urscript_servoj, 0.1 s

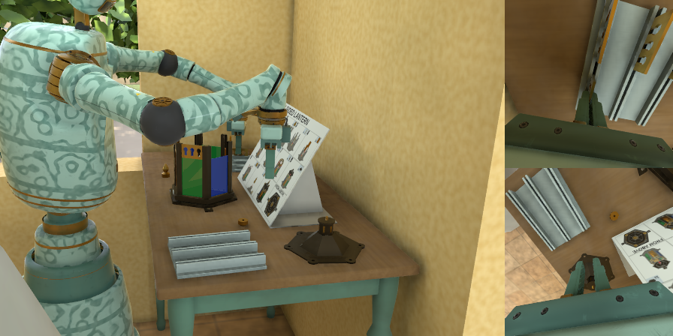R joints 80 56 -63 93 125 -127 -87, 520 -357 963, 0 0 -100, 26 97 0, 17. L joints 95 40 -113 61 122 -78 26, 591 363 819, 0 0 -100, -26 -97 0, 3. Torso joints 291. Base. Camera 206 -1505 1336, 22 93 -29, 97 -22 2
servoj([1.3954, 0.9838, -1.0917, 1.6193, 2.1792, -2.2123, -1.5242]) # right
rq_move(216) # right
servoj([1.6580, 0.7057, -1.9707, 1.0686, 2.1325, -1.3645, 0.4575]) # left
rq_move(248) # left
set_torso([0.291])
set_base([0.000, 0.000, 0.0000])

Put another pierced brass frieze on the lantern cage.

servoj([1.6696, 0.7124, -1.9708, 1.0812, 2.1353, -1.3750, 0.4663]) # left
rq_move(255) # left
